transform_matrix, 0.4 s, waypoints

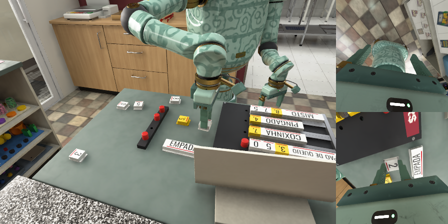R 479 -416 925, 1 0 -100, 66 -75 0, 33. L 345 44 734, 0 0 -100, 0 -100 0, 110. Base. Camera 880 -706 1312, -75 31 -58, 42 91 -6
right matrix: 0.752 0.659 0.010 0.479 0.659 -0.752 0.003 -0.416 0.009 0.004 -1.000 0.925; gripper: 0.033
left matrix: 1.000 -0.001 0.000 0.345 -0.001 -1.000 0.001 0.044 0.000 -0.001 -1.000 0.734; gripper: 0.110
base: 0.000 0.000 0.000

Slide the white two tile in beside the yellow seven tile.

right matrix: 0.709 0.705 0.009 0.527 0.705 -0.709 0.007 -0.318 0.011 0.002 -1.000 0.925; gripper: 0.000
left matrix: 1.000 0.000 -0.001 0.345 0.000 -1.000 0.000 0.044 -0.001 0.000 -1.000 0.733
